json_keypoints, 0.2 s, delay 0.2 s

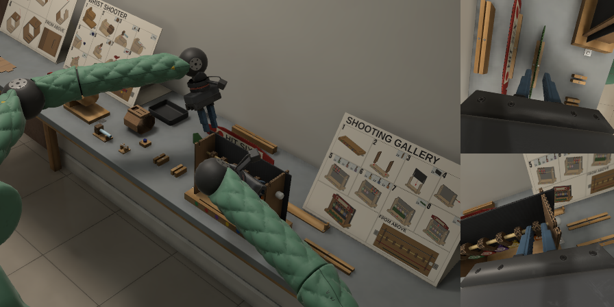R 786 -159 160, 82 -14 -56, -17 -99 0, 17. L 973 188 103, -2 -37 -93, -100 5 0, 24. Base. Camera -215 -821 1124, 64 50 -58, 64 -77 4
{"right": {"points": [687.5, -142.5, 227.2, 788.8, -140.7, 160.2, 782.6, -177.5, 160.3]}, "left": {"points": [974.7, 232.4, 214.4, 950.6, 188.9, 103.1, 994.4, 186.5, 103.1]}, "base": [0.0, 0.0, 0.000]}

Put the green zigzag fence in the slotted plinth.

{"right": {"points": [666.2, -139.2, 241.8, 767.4, -137.5, 174.7, 761.3, -174.2, 174.8]}, "left": {"points": [975.4, 226.3, 200.1, 951.4, 182.8, 88.7, 995.1, 180.4, 88.8]}}
